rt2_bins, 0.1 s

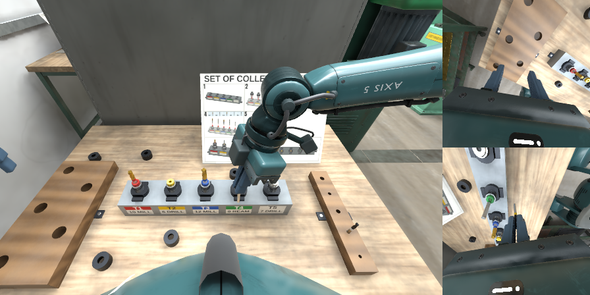R 339 -39 176, -8 24 -97, -96 -26 1, 5. L 338 442 232, 0 0 -100, 30 -95 0, 50. Base. Head 0 44. Camera 111 0 507, 72 0 -69, 0 -100 0

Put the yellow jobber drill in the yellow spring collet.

0 134 146 129 128 128 128 255 128 128 128 128 128 128 138 128 128 128 128 128
